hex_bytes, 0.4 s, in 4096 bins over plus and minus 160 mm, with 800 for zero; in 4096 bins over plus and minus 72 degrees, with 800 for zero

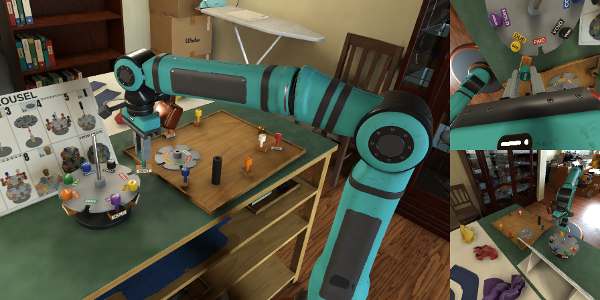R -176 524 802, 0 100 1, -65 0 76, 22. Camera 1523, 4 53 85, 100 -7 0

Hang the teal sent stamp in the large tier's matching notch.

C7C5EF7017FE7FB8E5FFF
